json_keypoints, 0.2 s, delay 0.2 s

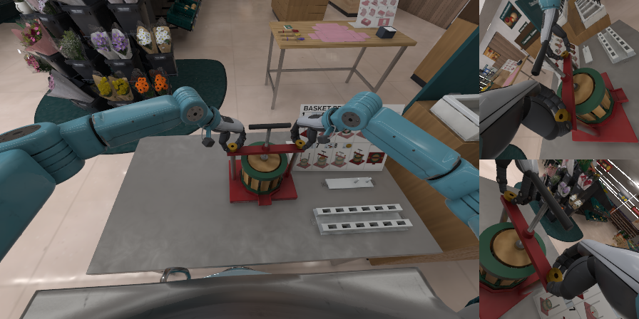R 513 -236 246, -1 0 -100, 91 42 -1, 26, tips 15 26 124, 23 67 125, 6 67 125. L 509 -1 245, 0 1 -100, -50 87 1, 24, tips 17 -27 124, 23 -65 125, 7 -67 125. Base. Head -3 53. Camera 112 -4 695, 60 -3 -80, -5 -100 0
{"right": {"points": [514.1, -236.1, 366.0, 491.9, -245.9, 246.3, 533.3, -226.7, 245.8], "thumb": [14.6, 26.2, 124.3], "index": [23.3, 67.0, 124.8], "middle": [5.8, 66.8, 124.9]}, "left": {"points": [508.7, -1.9, 365.1, 497.6, 18.1, 245.2, 519.5, -20.0, 244.9], "thumb": [16.9, -27.4, 123.7], "index": [23.5, -65.3, 124.8], "middle": [6.7, -67.3, 124.7]}, "base": [0.0, 0.0, 0.000], "head": [-0.051, 0.923]}

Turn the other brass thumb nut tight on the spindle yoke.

{"right": {"points": [514.7, -236.3, 365.2, 498.7, -231.9, 245.3, 528.4, -240.1, 245.0], "thumb": [15.5, 31.2, 123.3], "index": [23.7, 66.2, 124.7], "middle": [6.0, 64.2, 124.0]}, "left": {"points": [511.6, 0.2, 365.1, 514.6, 15.1, 245.1, 509.1, -14.1, 245.1], "thumb": [15.1, -33.2, 121.8], "index": [23.4, -62.7, 123.8], "middle": [6.1, -65.3, 123.6]}, "base": [0.0, -0.2, 0.000]}
